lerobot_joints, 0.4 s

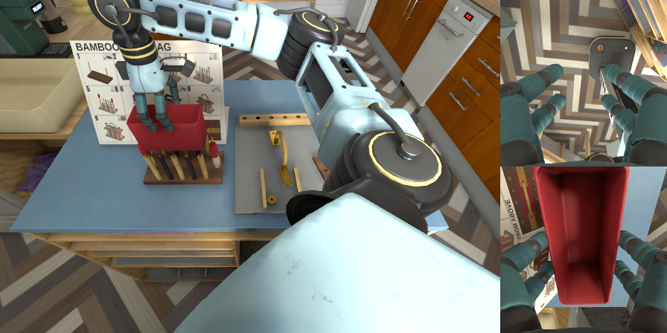R joints 91 50 -77 94 -89 103 96, 501 -238 217, 0 0 -100, -63 77 0, 63, tips 18 -40 131, 19 39 131, -19 39 131, -19 -39 131. L joints 156 66 -118 115 -54 109 -41, 343 280 370, 0 0 -100, 0 -100 0, 40, tips 19 28 131, 19 -28 131, -19 -28 131, -19 28 131. Torso joints 750. Base. Head -51 54. Camera 100 -56 560, 37 -45 -81, -77 -63 0
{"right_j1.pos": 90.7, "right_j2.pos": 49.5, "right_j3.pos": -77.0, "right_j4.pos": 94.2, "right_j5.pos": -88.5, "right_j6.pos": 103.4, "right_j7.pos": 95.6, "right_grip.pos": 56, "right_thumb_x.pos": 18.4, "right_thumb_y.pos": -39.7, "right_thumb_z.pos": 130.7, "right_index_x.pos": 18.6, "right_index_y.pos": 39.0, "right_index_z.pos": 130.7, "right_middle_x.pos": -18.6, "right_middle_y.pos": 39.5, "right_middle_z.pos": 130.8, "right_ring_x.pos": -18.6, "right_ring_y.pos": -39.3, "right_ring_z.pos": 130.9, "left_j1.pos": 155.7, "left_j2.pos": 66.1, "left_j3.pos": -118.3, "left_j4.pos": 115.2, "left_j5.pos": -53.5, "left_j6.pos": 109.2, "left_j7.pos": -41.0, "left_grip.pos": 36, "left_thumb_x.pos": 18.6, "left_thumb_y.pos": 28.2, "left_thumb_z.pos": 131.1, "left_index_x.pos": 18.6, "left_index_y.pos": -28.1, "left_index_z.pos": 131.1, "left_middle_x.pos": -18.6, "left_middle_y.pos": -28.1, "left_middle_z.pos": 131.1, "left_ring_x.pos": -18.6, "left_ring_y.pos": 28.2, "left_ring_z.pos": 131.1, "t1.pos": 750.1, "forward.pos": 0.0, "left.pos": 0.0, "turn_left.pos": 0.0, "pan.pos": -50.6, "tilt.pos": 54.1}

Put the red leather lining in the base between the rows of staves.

{"right_j1.pos": 89.2, "right_j2.pos": 50.0, "right_j3.pos": -77.6, "right_j4.pos": 94.9, "right_j5.pos": -89.4, "right_j6.pos": 101.7, "right_j7.pos": 95.6, "right_grip.pos": 43, "right_thumb_x.pos": 18.4, "right_thumb_y.pos": -27.9, "right_thumb_z.pos": 129.3, "right_index_x.pos": 18.6, "right_index_y.pos": 19.3, "right_index_z.pos": 127.9, "right_middle_x.pos": -18.6, "right_middle_y.pos": 19.8, "right_middle_z.pos": 128.0, "right_ring_x.pos": -18.6, "right_ring_y.pos": -19.3, "right_ring_z.pos": 128.1, "left_j1.pos": 155.7, "left_j2.pos": 66.2, "left_j3.pos": -118.3, "left_j4.pos": 115.3, "left_j5.pos": -53.5, "left_j6.pos": 109.2, "left_j7.pos": -41.0, "left_grip.pos": 36, "left_thumb_x.pos": 18.6, "left_thumb_y.pos": 27.6, "left_thumb_z.pos": 131.3, "left_index_x.pos": 18.6, "left_index_y.pos": -27.6, "left_index_z.pos": 131.6, "left_middle_x.pos": -18.6, "left_middle_y.pos": -27.6, "left_middle_z.pos": 131.6, "left_ring_x.pos": -18.6, "left_ring_y.pos": 27.6, "left_ring_z.pos": 131.5, "t1.pos": 750.2, "forward.pos": -0.2, "left.pos": -0.1, "turn_left.pos": 0.0, "pan.pos": -50.6, "tilt.pos": 54.1}
